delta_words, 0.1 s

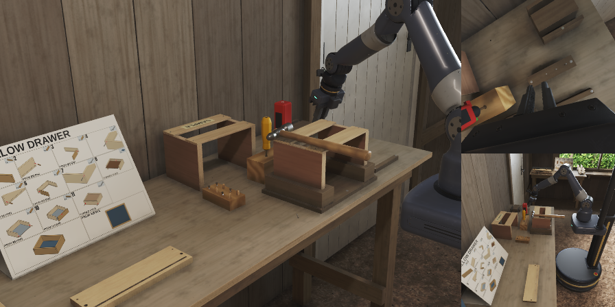R 278 588 1807, -22 93 29, 82 1 58, 17. Base. Camera 714, -1 36 93, 100 3 0

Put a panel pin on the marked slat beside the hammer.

R right 2 down 27 away 23 tipaway 2 ccw 7 tipleft 1 B500500500
